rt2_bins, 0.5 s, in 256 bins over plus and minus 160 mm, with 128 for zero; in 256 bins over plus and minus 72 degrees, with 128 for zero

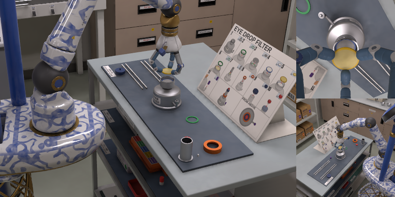R 480 198 145, 0 0 -100, -53 85 0, 40, tips 0 -28 133, 24 14 133, -24 14 133. Base. Camera 103 -1398 949, 16 86 -49, 98 -17 2

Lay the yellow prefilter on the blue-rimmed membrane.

0 128 129 115 128 128 128 211 128 128 128 128 128 128 128 128 128 128 128 128
